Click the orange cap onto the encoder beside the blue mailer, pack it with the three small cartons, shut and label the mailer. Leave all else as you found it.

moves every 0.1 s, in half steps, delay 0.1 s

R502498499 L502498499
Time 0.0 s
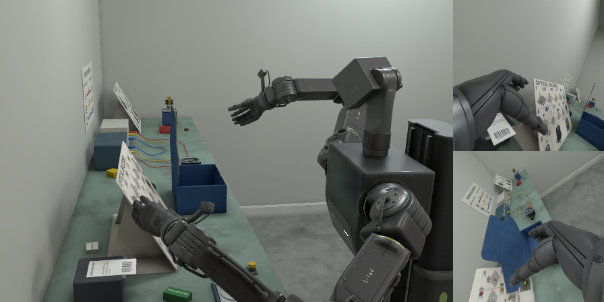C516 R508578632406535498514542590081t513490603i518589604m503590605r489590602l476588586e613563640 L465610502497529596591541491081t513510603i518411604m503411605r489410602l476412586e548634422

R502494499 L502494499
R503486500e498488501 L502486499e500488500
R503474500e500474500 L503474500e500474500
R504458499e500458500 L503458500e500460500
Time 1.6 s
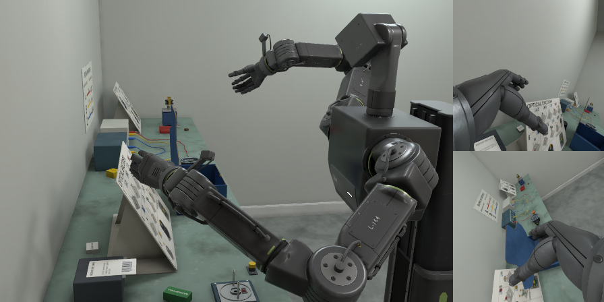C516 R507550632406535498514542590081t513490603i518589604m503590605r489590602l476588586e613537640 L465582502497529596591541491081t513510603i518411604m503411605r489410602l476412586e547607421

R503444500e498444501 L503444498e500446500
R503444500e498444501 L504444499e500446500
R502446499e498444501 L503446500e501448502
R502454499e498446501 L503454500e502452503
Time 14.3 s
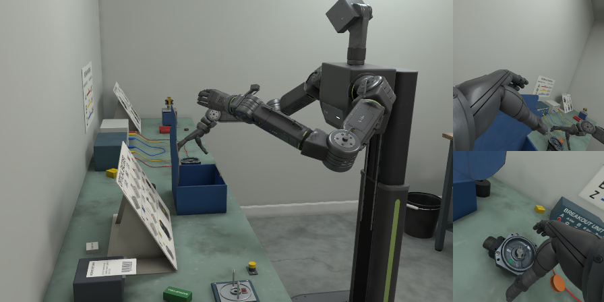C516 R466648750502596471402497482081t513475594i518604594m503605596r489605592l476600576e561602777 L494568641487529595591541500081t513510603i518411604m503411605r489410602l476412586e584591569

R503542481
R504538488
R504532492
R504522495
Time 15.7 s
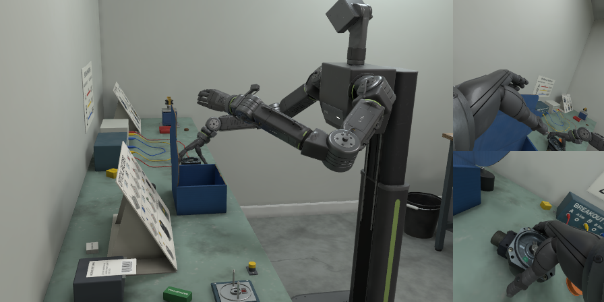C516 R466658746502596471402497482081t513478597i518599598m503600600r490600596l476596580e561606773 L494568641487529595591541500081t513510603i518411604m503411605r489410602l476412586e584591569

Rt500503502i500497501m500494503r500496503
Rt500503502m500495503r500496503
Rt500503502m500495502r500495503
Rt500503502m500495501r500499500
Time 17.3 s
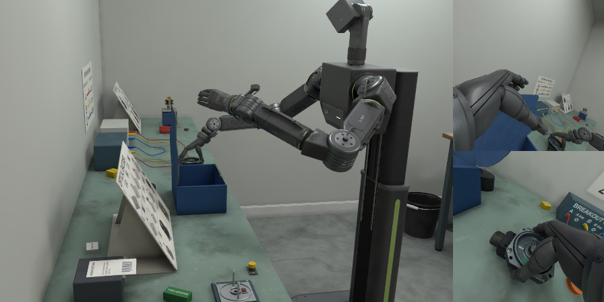C516 R466657746502596471402496482079t514497604i517590602m503585606r489590601l476595580e561606773 L494568641487529595591541500081t513510603i518411604m503411605r489410602l476412586e584591569

Rt500542496l500492505
hold
Rt499543496r501492502l500495503
Rt498543496m501480499l501500500
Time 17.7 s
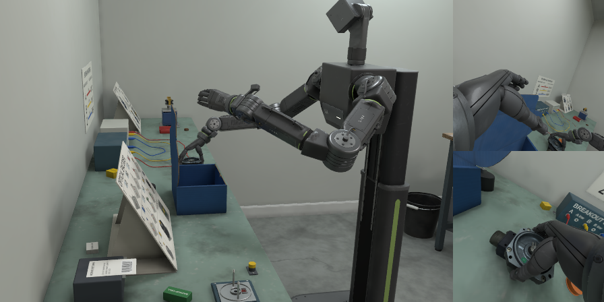C516 R466657746502596471402496482079t515496604i517590602m503585606r489587602l476590584e561606773 L494568641487529595591541500081t513510603i518411604m503411605r489410602l476412586e584591569

hold
R500494500
R500482500t496543495l501500500
R500462500
R502436499t495542495i501474504
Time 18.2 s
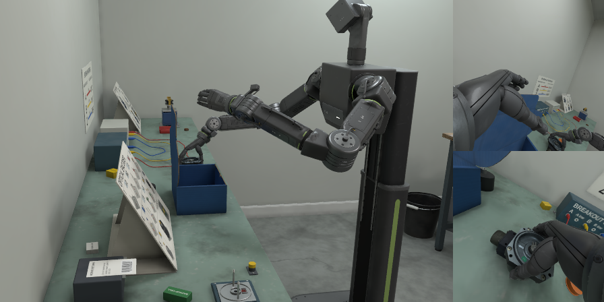C516 R466657746502596471402497482080t515497604i517591602m503586606r489589601l476592583e561606773 L493568641487529595591541500081t513510603i518411604m503411605r489410602l476412586e584591569

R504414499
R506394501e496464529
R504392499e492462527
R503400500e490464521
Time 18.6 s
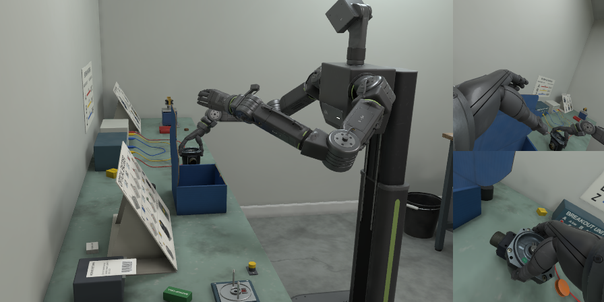C516 R466644746502596471402497482079t513497604i518590602m503586606r490589601l476592582e561603777 L494568641487529595591541500081t513510603i518411604m503411605r489410602l476412586e584591569

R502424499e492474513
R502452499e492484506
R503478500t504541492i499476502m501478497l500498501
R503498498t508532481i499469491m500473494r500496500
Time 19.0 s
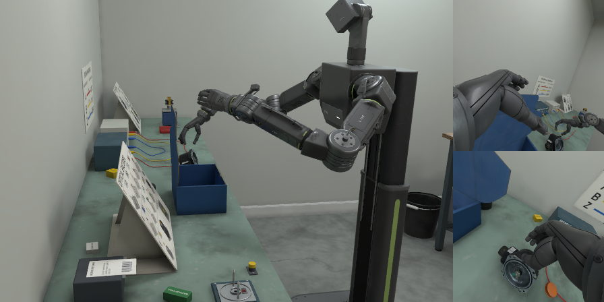C516 R466632746502596471402497482021t510533601i518567606m504567605r490580603l477591583e560598781 L494568641487529595591541500081t513510603i518411604m503411605r489410602l476412586e584591569

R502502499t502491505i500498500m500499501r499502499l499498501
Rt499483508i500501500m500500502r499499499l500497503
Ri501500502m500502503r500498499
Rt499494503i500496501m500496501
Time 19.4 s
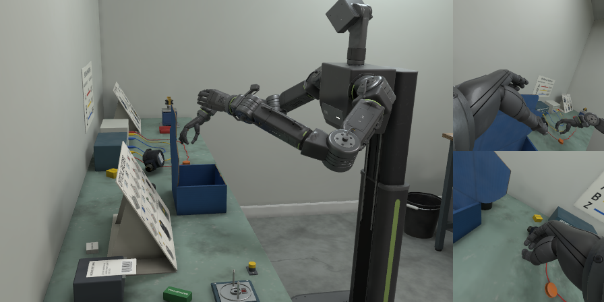C516 R466633746502596471402497482013t513533603i517558605m504559605r489579603l476588585e560598781 L493568641487529595591541500081t513510603i518411604m503411605r489410602l476412586e584591569

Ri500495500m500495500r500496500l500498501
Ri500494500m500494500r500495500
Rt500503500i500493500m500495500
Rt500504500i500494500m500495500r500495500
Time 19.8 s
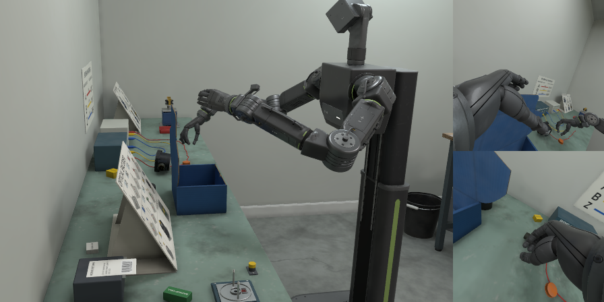C516 R466633746502596471402497482009t513531605i518552606m504552606r490574602l477586587e560598781 L494568641487529595591541500081t513510603i518411604m503411605r489410602l476412586e584591569

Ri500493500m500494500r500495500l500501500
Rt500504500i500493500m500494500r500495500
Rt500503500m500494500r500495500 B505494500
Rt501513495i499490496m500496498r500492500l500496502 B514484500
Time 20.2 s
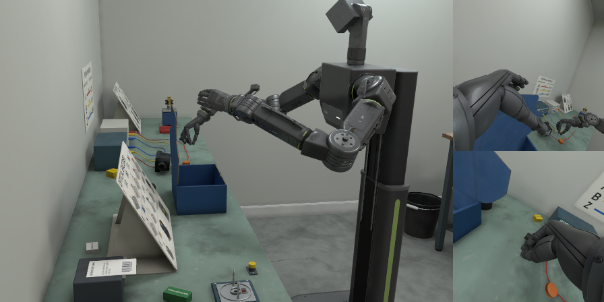C516 R466632746502596471402497482000t513535605i518544606m504545606r490568602l476587586e560598781 L494568641487529595591541500081t513510603i518411604m503411605r489410602l476412586e584591569

Rt502520491i499489495m500495497r500488500l500491504 B523472500
Rt501510496i500495498m500498498r500484500l500487505 B531463499
Rt502504499i500498499m500499500r500483500l500485503 B535458499
Ri500499499r500486500l501484502 B536458499
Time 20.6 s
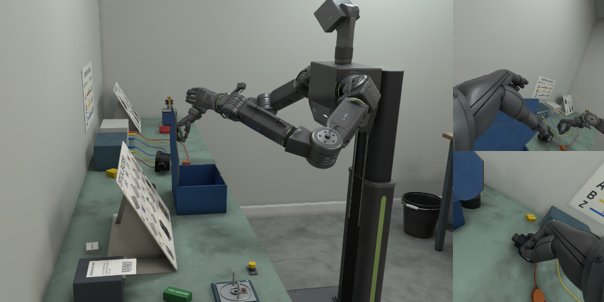C516 R453632757502596471402497482000t511537604i518542605m503543605r490553603l476576591e549598789 L480568651487529595591541500081t513510603i518411604m503411605r489410602l476412586e573591579

Rt501504499m500499500l500483500 B532462499
Ri500497499l500483500 B526469500
Rl500482500 B517480500
Rl501486500 B507492500
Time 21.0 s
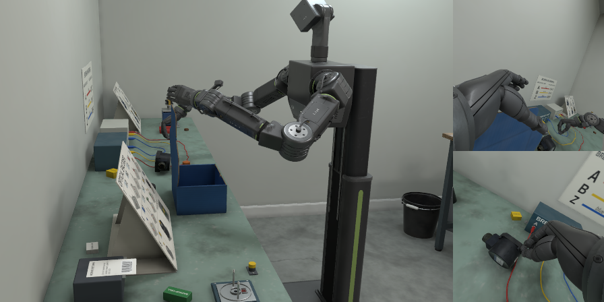C516 R437633771502596470402497482000t512537604i519543606m503543605r490542603l476555592e533598804 L464568666487529595591540500081t513510603i518411604m503411605r489410602l476412586e557591592

hold
hold
hold
hold
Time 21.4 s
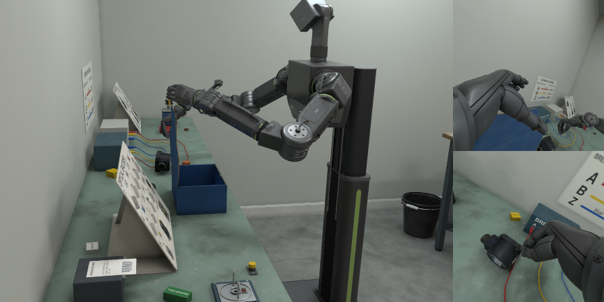C516 R437632770502596471402496482000t512537604i519543606m503543605r490542603l477544592e531598805 L465568665487529595591541500081t513510603i518411604m503411605r489410602l476412586e555591594

hold
hold
hold
hold
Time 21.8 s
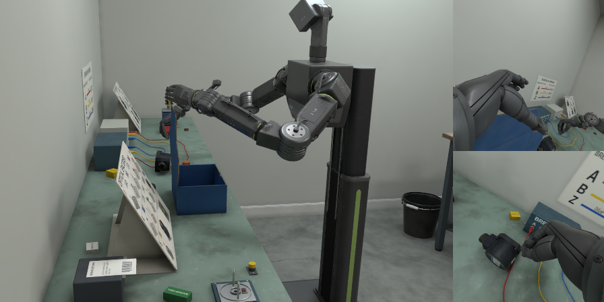C516 R436633771502596471402497482000t512537604i519543606m503543605r490542603l477543592e531598805 L464568666487529595591541500081t513510603i518411604m503411605r489410602l476412586e554591594

hold
hold
hold
hold
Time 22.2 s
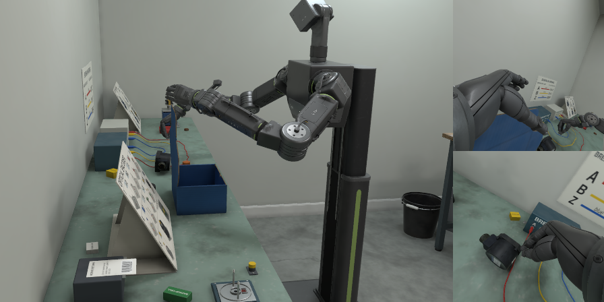C516 R436633771502596471402497482000t512537604i519543606m503543605r490542603l477543592e531598805 L464568666487529595591541500081t513510603i518411604m503411605r489410602l476412586e554591594

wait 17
Rt501505499i499496499
hold
Rt501504499
Rt501502499i499497499
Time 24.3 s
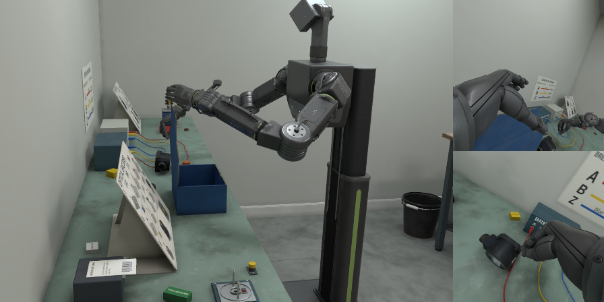C516 R436633771502596471402497482000t512537605i519543606m503543605r490542603l477543592e531598805 L464568666487529595591541500081t513510603i518411604m503411605r489410602l476412586e554591594

Ri499498499
Rt501502499
Rt501503499
hold
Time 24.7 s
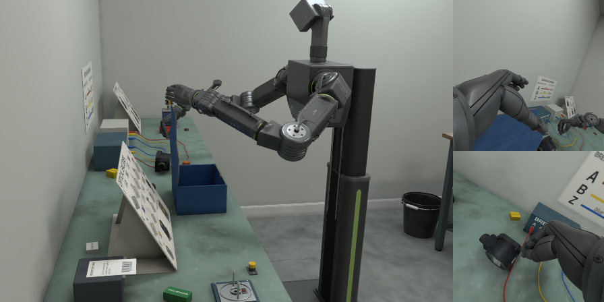C516 R436633771502596471402497482000t511535605i518541605m503543605r490542603l477543592e531598805 L464568666487529595591541500081t513510603i518411604m503411605r489410602l476412586e554591594

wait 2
Ri501501501
Rt501497500i501509502m500503501r500501500
Rt500482503i502521504m500511503r499509502l498504501
Rt498466501i502534501m499528503r498525504l497512502
Rt501462499i500539497m500537501r499536502l497530500
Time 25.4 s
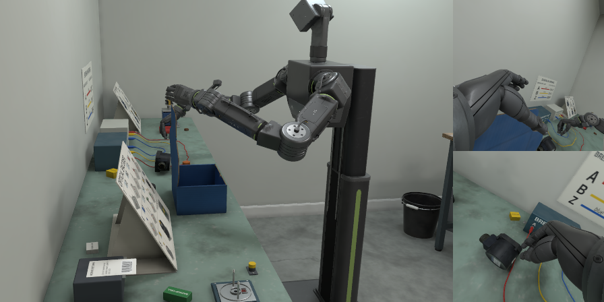C516 R436633771502596471402497482014t512526607i519556608m503549607r489547604l476545592e531598805 L464568666487529595591541500081t513510603i518411604m503411605r489410602l476412586e554591594

Rt501472497i498528496m501534498r500534498l500538494
Rt502482496m501521497r502522497l501527494
Rm500511497l502512496
Rm500504499r501507498l502506497
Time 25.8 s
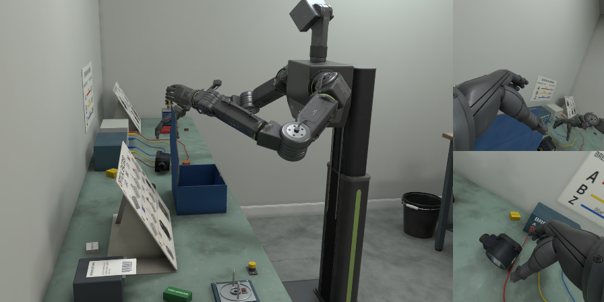C516 R436633771502596471402497482081t513492604i518588605m504587606r489585604l475582589e531598805 L464568666487529595591541500081t513510603i518411604m503411605r489410602l476412586e554591594

Rl502505497
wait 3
Rl499502499
hold
hold
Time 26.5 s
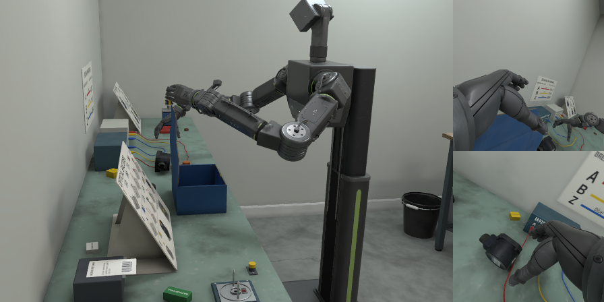C516 R436633771502596471402497482081t513489603i518589604m503590606r490590602l477586587e531598805 L464568666487529595591541500081t513510603i518411604m503411605r489410602l476412586e554591594

hold
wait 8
R500504500493502500500
R498510501483504500500
R495516503473506499500
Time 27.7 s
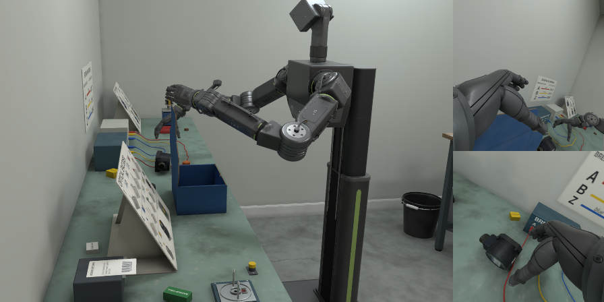C516 R436633771502595470402496482081t513489603i518589604m503590606r490590602l476588586e531598805 L464568666487529595591541500081t513510603i518411604m503411605r489410602l476412586e554591594

R495522506466506500500
R495524506461508500500
R493526505460508501500
R493526505460510501500
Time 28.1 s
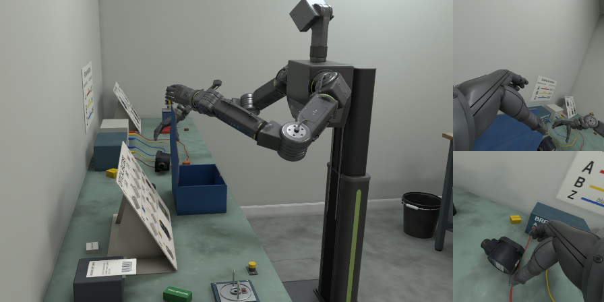C516 R435636771501589454401494486081t513489603i518589604m503590606r490590602l476588586e532601803 L464568666487529595591541500081t513510603i518411604m503411605r489410602l476412586e554591594

R492526503461508500500
R492524503466508500500
R494520502471506501500
R498512501480504499500
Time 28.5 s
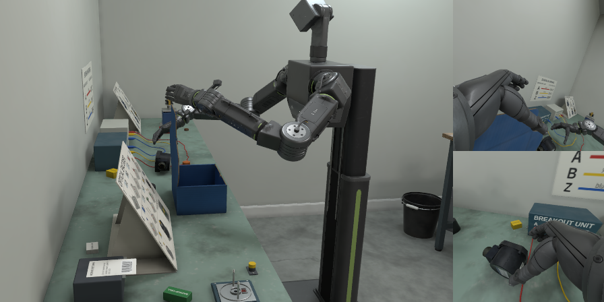C516 R433640771499576436401492492081t513489603i518589604m503590606r490590602l476588586e531605799 L464568666487529595591541500081t513510603i518411604m503411605r489410602l476412586e554591594

hold
hold
hold
hold
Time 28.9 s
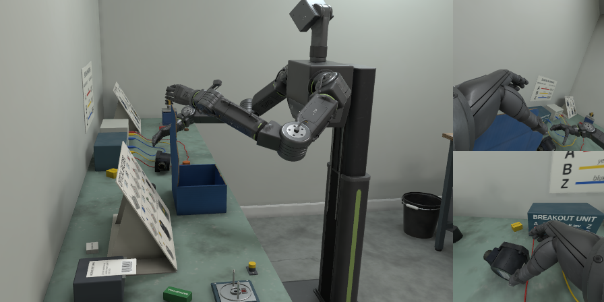C516 R433641771498570429400492495081t513489603i518589604m503590606r490590602l476588586e531606797 L464568666487529595591541500081t513510603i518411604m503411605r489410602l476412586e554591594

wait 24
R502508489
R500520478
R499532467
R498536462
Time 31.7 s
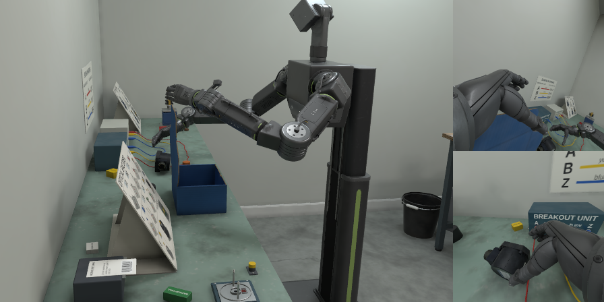C516 R433643770498570429400492495081t513489603i518589604m503590606r490590602l476588586e530607796 L464568666487529595591541500081t513510603i518411604m503411605r489410602l476412586e554591594

R499536460
R501534463
R500532466
R501528470
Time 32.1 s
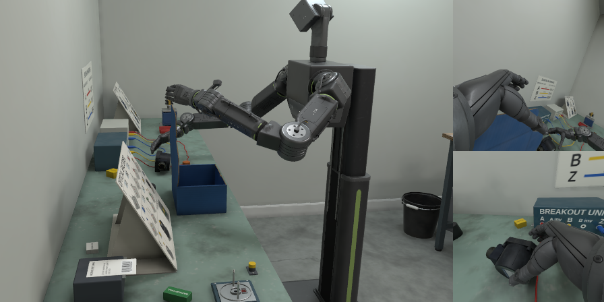C516 R432649764498570429400492495081t513489603i518589604m503590606r490590602l476588586e529609792 L464568665487529595591541500081t513510603i518411604m503411605r489410602l476412586e554591594

R501526470
R501526473
R502524474
R502518479
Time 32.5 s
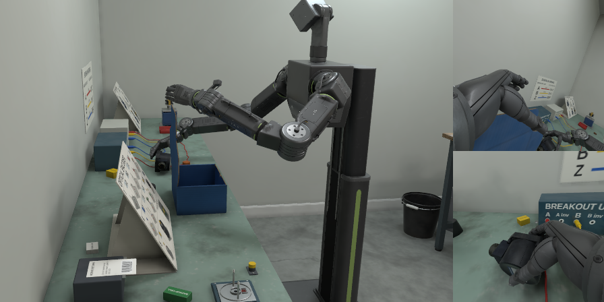C516 R432654759498570429400492495081t513489603i518589604m503590606r490590602l476588586e529611788 L464568665487529595591541500081t513510603i518411604m503411605r489410602l476412586e554591594

R502512486
hold
Rt500502501
hold
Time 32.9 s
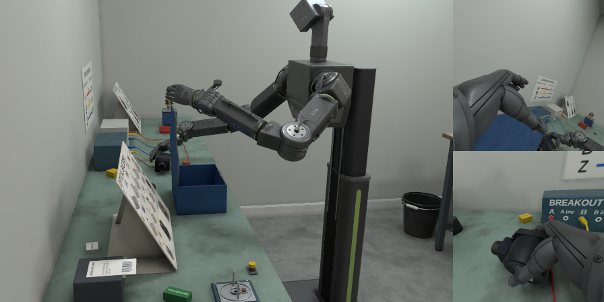C516 R432656757498570429400492495081t513488602i518589604m503590606r490590602l476588586e528612786 L464568666487529595591541500081t513510603i518411604m503411605r489410602l476412586e554591594

Ri500499501
Rt499504501
hold
Rt499503501i500498501m500495500r500495500l500497502
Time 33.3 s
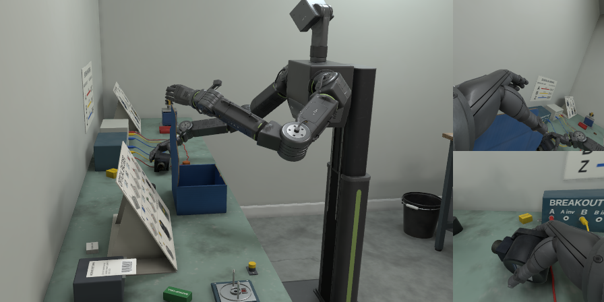C516 R432656757498571429400492495081t513487603i518591604m503590606r490590602l476588586e528612786 L464568665487529595591541500081t513510603i518411604m503411605r489410602l476412586e554591594

Rt499501501
Rr500495500l500496502
Rm500496500r500495500l501496502
R504500499m500496500r500495500
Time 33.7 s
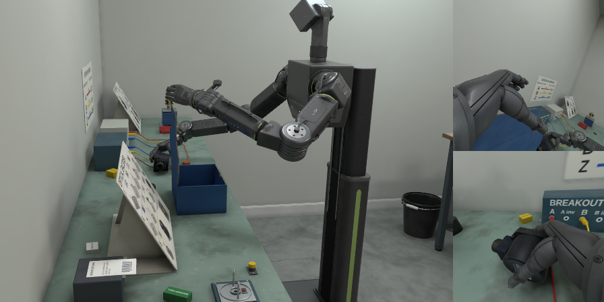C516 R432656756498571429400492495081t513486602i518591603m503585606r490585602l476585588e528612786 L464568665487529595591541500081t513510603i518411604m503411605r489410602l476412586e554591594

Rm500496500r500495500
Rm500495500r500495500l500502499
Rr500495500
Rm500495500r500495500
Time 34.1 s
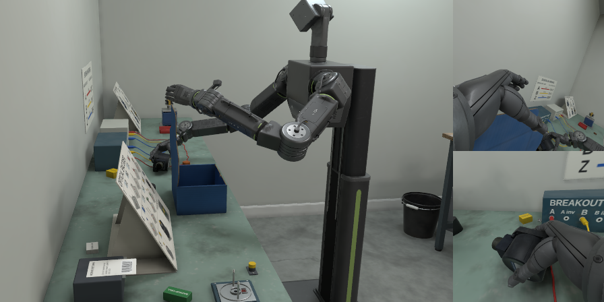C516 R432656756498571429400492495081t514488603i518591603m504580605r490579602l477583589e528612786 L464568665487529595591541500081t513510603i518411604m503411605r489410602l476412586e554591594

Rm500495500r500495500
Rr500495500
Rt500519504i499490503r500504500l500499500
Rt500540503i499480504m500491499l500498501
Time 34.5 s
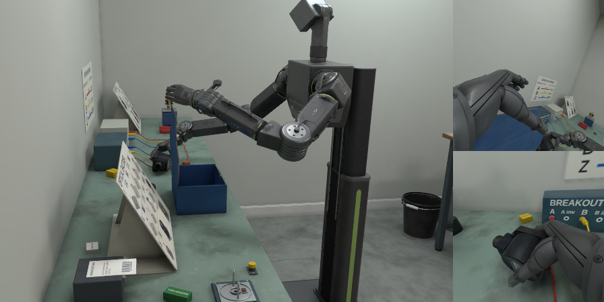C516 R432656756498571429401492495081t513488603i518590604m504577606r490573602l477584588e528612786 L464568665487529595591541500081t513510603i518411604m503411605r489410602l476412586e554591594

Rt501555497i499473504m500486498l500497501
R502496503i499476503m500483497l500497502
R502488503t501545495m500481497l500496502
R502478503i499478502
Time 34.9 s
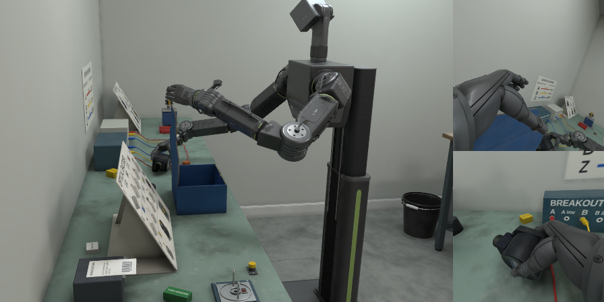C516 R432656756498571429401492494066t514501605i518582606m504577606r490578602l477580590e528612786 L464568665487529595591541500081t513510603i518411604m503411605r489410602l476412586e554591594

R503464500t500542495
R504454499
R504452499m501481497l501497501
R504458499
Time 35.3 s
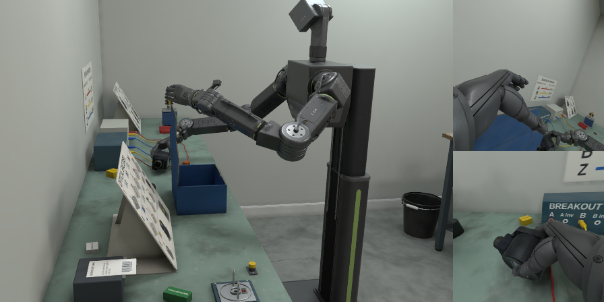C516 R432652757498571429400492495064t513502605i518580606m503577606r490578602l476579590e529612788 L464568666487529595591541500081t513510603i518411604m503411605r489410602l476412586e554591594

hold
Rl500501500
R503492500
Ri499482502l500498501
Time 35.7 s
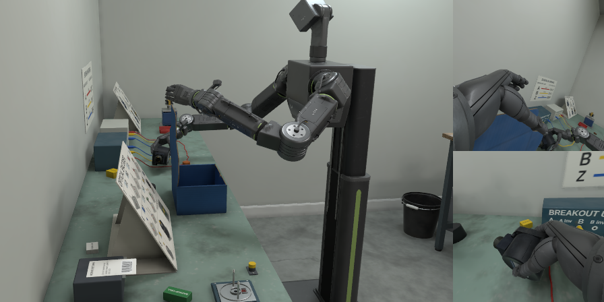C516 R432648756498571429400492495064t513502605i518580607m503577606r490578602l477579590e530611790 L464568666487529595591541500081t513510603i518411604m503411605r489410602l476412586e554591594

hold
R505494497500500503500
R513492484501498512500
R526490467502494520500t502541496l500496501
R539486448503492532500e546532507
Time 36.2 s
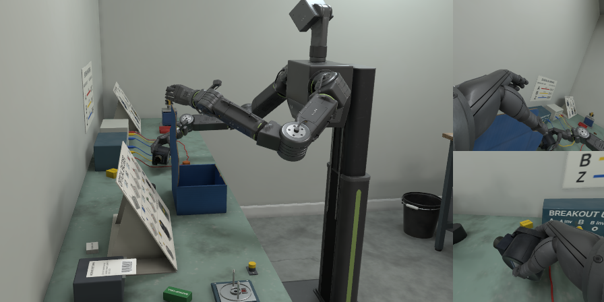C516 R432648756497571429401490494065t512502605i518582606m503577606r490578602l476580590e531611790 L464568666487529595591541500081t513510603i518411604m503411605r489410602l476412586e554591594

R552484435504488541500e557538504
R556484427504488544500t503542496l500502499
R557486428503488547500
R553494439500488546500
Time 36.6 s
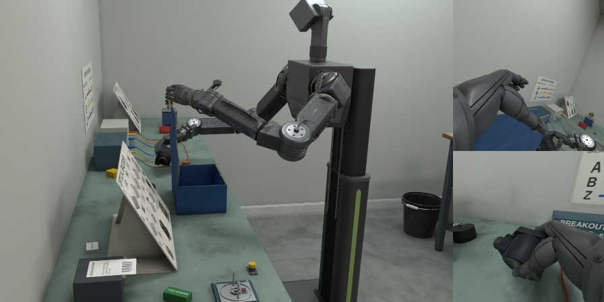C516 R438646747487571431405471489066t512501605i518582606m503577606r490578602l476577590e540617792 L464568666487529595591541500081t513510603i518411604m503411605r489410602l476412586e554591594

R546506454500492546500
R538520474499494544500
R534530489499498544500
R528536498498500543500
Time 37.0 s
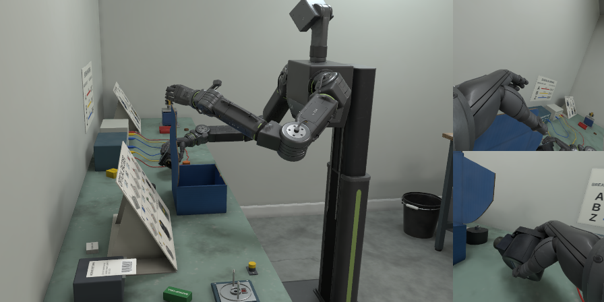C516 R445647738473566430416448483066t512501605i518582606m503576606r490578602l477579590e549625786 L464568665487529595591541500081t513510603i518411604m503411605r489410602l476412586e554591594

R526538499497500541500
R520534501497500531500
R514530500499500523500
R508522501
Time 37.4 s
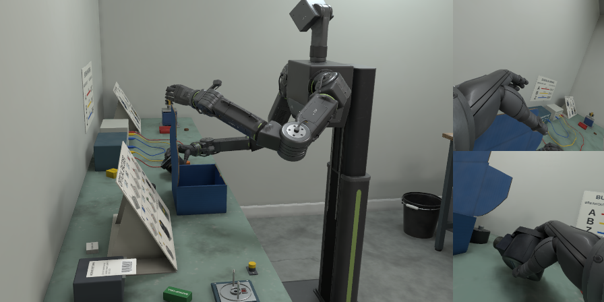C516 R449653738459558429430430484066t512501605i518582606m503576606r490578602l477579590e554631775 L464568665487529595591541500081t513510603i518411604m503411605r489410602l476412586e554591594

R506518501
hold
hold
R502506499
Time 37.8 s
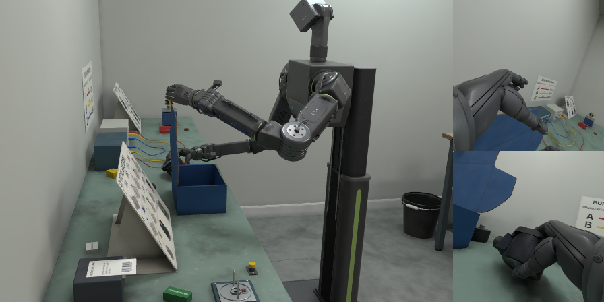C516 R450655738456555429434426484066t512501605i518582606m503577606r490578602l477579590e554632771 L464568665487529595591541500081t513510603i518411604m503411605r489410602l476412586e554591594

Rt504541496i498481502m500481498
hold
hold
R502506499t502520501i499491502m500490500
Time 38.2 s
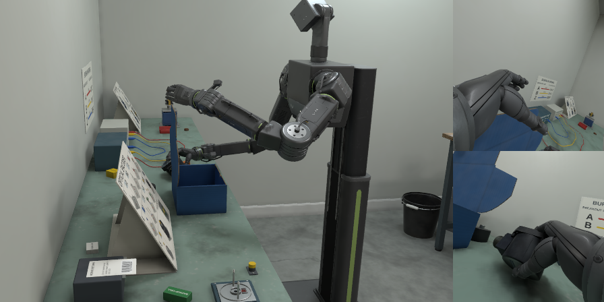C516 R450656738455555429434426484065t512502605i518581606m503577606r490578602l477579590e554632771 L464568665487529595591541500081t513510603i518411604m503411605r489410602l476412586e554591594

Rt500499500i500501500m500499500
Rt500499500m500501500r500501500l500501500
Rt500500501i500497501m500501500r500502500l501500500
Rt500502501i500498501m500502500r500503500l500502499
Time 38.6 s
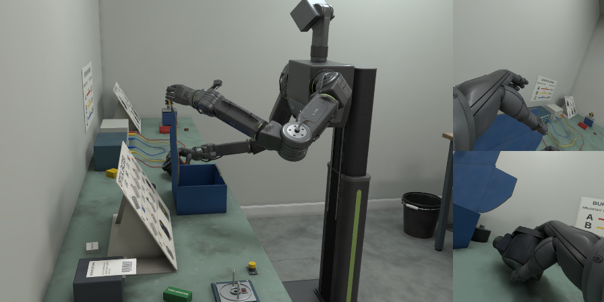C516 R450655738455555429434426484074t512496604i519587605m503578606r490578602l476580590e554632771 L464568665487529595591541500081t513510603i518411604m503411605r489410602l476412586e554591594

Rt500502501i499499500m500503500r500504500l500503499
Rt501499500i499499500m500512499r500507500l499508496
Rt501498499i498500500m500510499r500507500l500508496
Rt501499500r500506500l500505497
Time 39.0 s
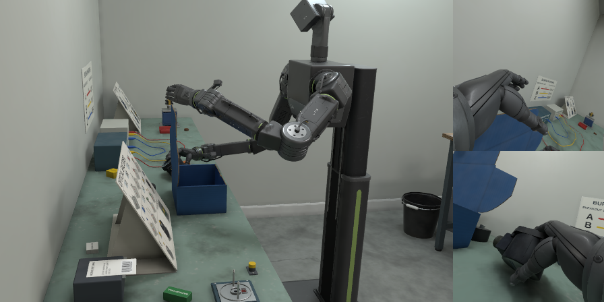C516 R450656738455555429434426484081t512490603i519588605m503586606r490585602l476585587e554632771 L464568665487529595591541500081t513510603i518411604m503411605r489410602l476412586e554591594

Ri498501500r500504500l500503498
hold
Ri499501500
hold
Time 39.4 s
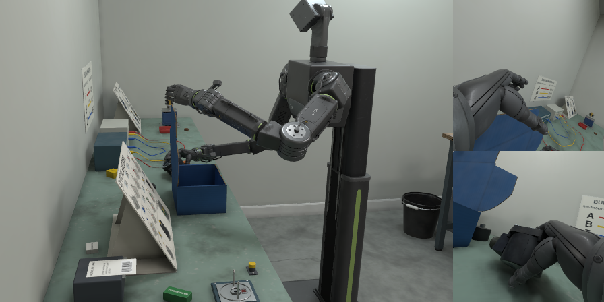C516 R450656738456555429434427484081t513487602i517588605m503590605r490590602l477588585e554632771 L464568665487529595591541500081t513510603i518411604m503411605r489410602l476412586e554591594

Rt501504501l500499501
R503500505
R509500513t501504501i500501500
R516500523
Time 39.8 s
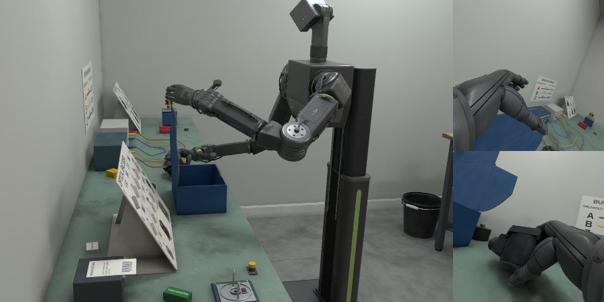C516 R450657738456555429434427484081t513490603i517589604m503590605r490590602l477588586e554632771 L464568665487529595591541500081t513510603i518411604m503411605r489410602l476412586e554591594

R522498531i501500500
R525498536t500502500l500501500
R525498539i501500500
R526498541
